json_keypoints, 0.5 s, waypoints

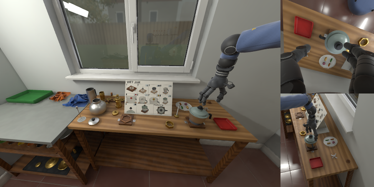R 589 -593 214, -1 -1 -100, 0 100 -1, 103, tips 0 -64 177, 15 61 178, -15 61 178. Base. Camera 143 -23 577, 86 -15 -49, -17 -98 -1
{"arm": {"points": [589.9, -591.8, 334.3, 589.1, -654.9, 215.1, 589.3, -531.8, 213.5], "thumb": [0.0, -64.4, 176.9], "index": [15.2, 61.2, 178.1], "middle": [-15.2, 61.2, 178.1]}, "base": [0.0, 0.0, 0.000]}

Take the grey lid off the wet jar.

{"arm": {"points": [598.8, -540.2, 318.4, 598.2, -601.5, 198.5, 598.3, -479.2, 198.4], "thumb": [0.0, -63.2, 176.2], "index": [15.2, 61.8, 178.1], "middle": [-15.2, 61.8, 178.1]}}
